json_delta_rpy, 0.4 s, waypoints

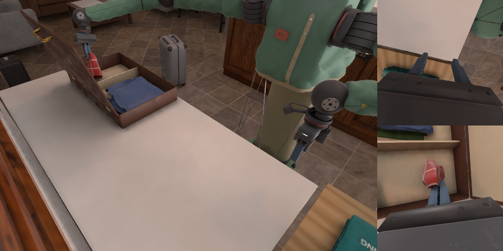R 705 -885 148, 27 40 -88, 94 8 33, 3. L 550 295 190, 7 0 -100, -100 1 -7, 59. Base. Camera 1146 394 736, -52 -53 -67, -72 69 1

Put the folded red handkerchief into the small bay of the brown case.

{"right": {"position": {"x": -109.7, "y": 46.1, "z": -46.0}, "rotation": {"roll": -9.2, "pitch": -14.3, "yaw": -7.9}, "grip": 0.00}, "left": {"position": {"x": 0.0, "y": 0.0, "z": 0.1}, "rotation": {"roll": -0.1, "pitch": 0.0, "yaw": 0.0}}}
